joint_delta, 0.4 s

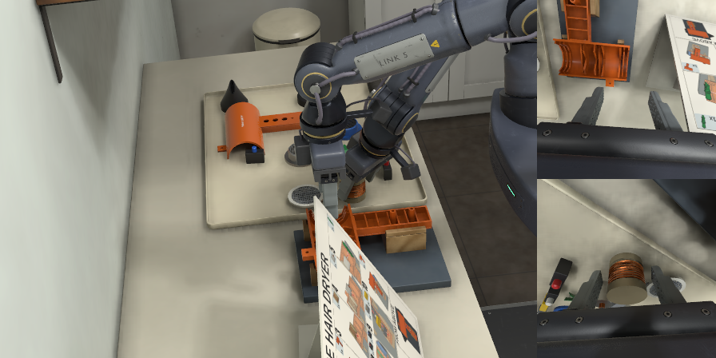R joints -62 66 -40 106 -9 27 95, 441 -52 797, 27 -33 -91, 76 65 -1, 66. L joints -5 32 1 84 -22 68 16, 519 208 967, 0 0 -100, 0 100 0, 60. Torso joints 483. Base. Camera 617 1322 1810, -1 -81 -58, -99 7 -9

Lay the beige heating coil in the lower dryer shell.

R498509498500501491505478
